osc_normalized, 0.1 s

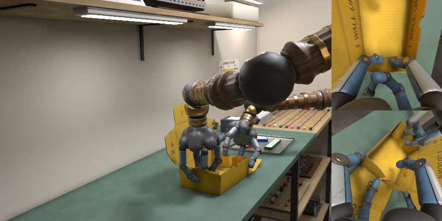R 698 -38 50, 8 76 -64, 100 -8 3, 155, tips 0 -87 179, 50 0 179, -1 88 179, -38 -5 180. L 707 181 55, -1 -12 -99, -76 -65 8, 23, tips 0 19 180, 25 0 181, -1 -24 179, 26 0 114. Base. Camera 202 1202 472, 52 -84 -17, -85 -53 -3

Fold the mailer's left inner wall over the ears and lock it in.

[0.000, 0.000, 0.000, 0.000, 0.000, 0.000, -0.44, 0.000, 0.000, 0.000, 0.000, 0.000, 0.000, 0.000, 0.000, 0.000, 0.000, 0.000, 0.000, 0.000, 0.000, 0.000, 0.000, 0.000, 0.000, 0.97, 0.000, -0.026, -0.020, -0.008, 0.000, -0.001, -0.003, 0.002, -0.009, 0.000, 0.000, 0.000, 0.000, 0.000, 0.000]
